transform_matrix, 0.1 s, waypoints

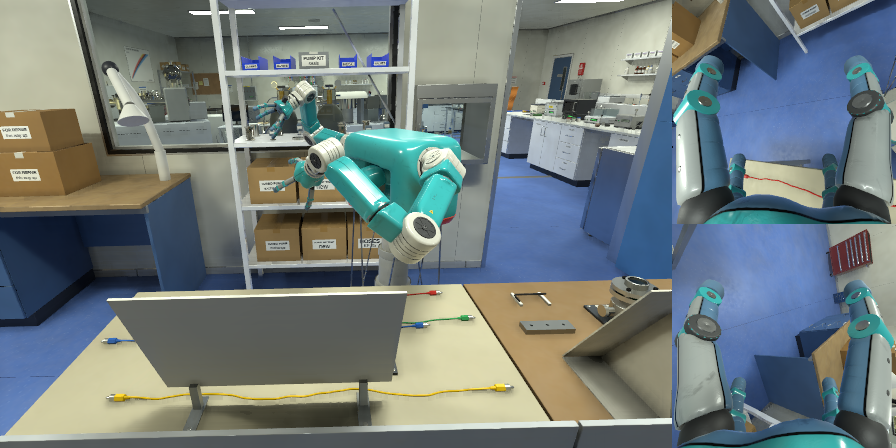R 356 -424 444, 85 -3 -53, 11 -96 24, 126, tips 0 -73 123, 72 0 123, 0 72 123, -72 0 123. L 409 84 310, 4 -85 -53, -99 -9 6, 126, tips 0 73 123, 73 0 123, 0 -73 123, -73 0 123. Base. Camera 767 1068 582, -41 -84 -36, -90 44 -2
right matrix: 0.519 0.113 0.847 0.356 0.265 -0.964 -0.034 -0.424 0.813 0.243 -0.530 0.444; gripper: 0.126; thumb: 0.000 -0.073 0.123; index: 0.072 0.000 0.123; middle: 0.000 0.072 0.123; ring: -0.072 0.000 0.123
left matrix: 0.100 -0.994 0.041 0.409 -0.523 -0.088 -0.848 0.084 0.846 0.063 -0.529 0.310; gripper: 0.126; thumb: 0.000 0.073 0.123; index: 0.073 0.000 0.123; middle: 0.000 -0.073 0.123; ring: -0.073 0.000 0.123
base: 0.000 0.000 0.000

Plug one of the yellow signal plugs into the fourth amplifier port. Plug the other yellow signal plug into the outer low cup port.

right matrix: 0.522 0.114 0.845 0.360 0.266 -0.963 -0.035 -0.422 0.810 0.243 -0.533 0.444
left matrix: 0.103 -0.994 0.039 0.413 -0.523 -0.088 -0.848 0.084 0.846 0.067 -0.529 0.308
base: 0.018 0.000 -0.001
